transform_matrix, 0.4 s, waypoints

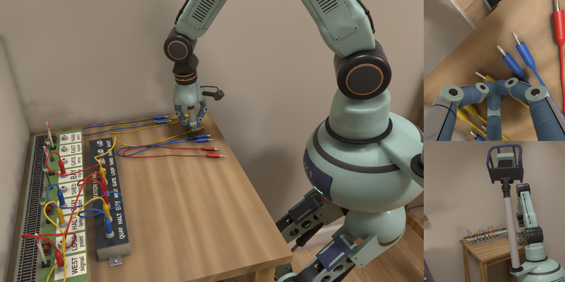R 326 -199 23, -12 -4 -99, 93 34 -13, 0, tips 0 -5 143, 7 4 144, -8 4 143. Base. Camera 557 744 612, -24 -80 -55, -96 29 0
matrix: -0.341 0.932 -0.123 0.326 0.940 0.338 -0.045 -0.199 0.000 -0.131 -0.991 0.023; gripper: 0.000; thumb: 0.000 -0.005 0.143; index: 0.007 0.004 0.144; middle: -0.008 0.004 0.143
base: 0.000 0.000 0.000

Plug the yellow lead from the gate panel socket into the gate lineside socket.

gripper: 0.008; thumb: 0.000 -0.012 0.144; index: 0.011 0.006 0.145; middle: -0.012 0.007 0.145
